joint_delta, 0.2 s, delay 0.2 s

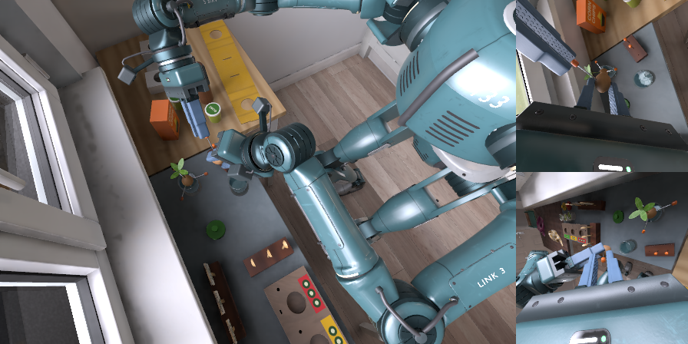R joints 76 38 -55 80 -73 87 -158, 538 -123 249, 0 68 -74, 34 -69 -64, 17. L joints 73 16 -67 100 -128 75 -45, 521 -73 200, 50 -45 -74, -65 37 -66, 27. Torso joints 246. Base. Camera 520 186 717, -11 -37 -92, -94 35 -2

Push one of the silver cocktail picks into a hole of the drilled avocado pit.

R536458485410523587464500 L500500500500500500500473 B500500500
